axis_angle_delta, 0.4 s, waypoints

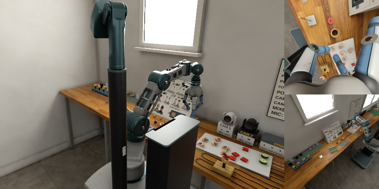R 50 -548 1098, 2 -3 -100, -86 -51 0, 20, tips 0 -20 158, 124 0 138, 0 19 157, -124 0 138. Base. Camera -443 474 1558, 64 -70 -33, -73 -68 2

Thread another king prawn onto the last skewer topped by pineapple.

position: 0.1 0.0 0.0; gripper: 2.0; thumb: 0.0 0.0 0.0; index: 0.1 0.0 -0.1; middle: 0.0 0.0 0.0; ring: 0.1 0.0 0.0
base: -5.0 0.0 0.2
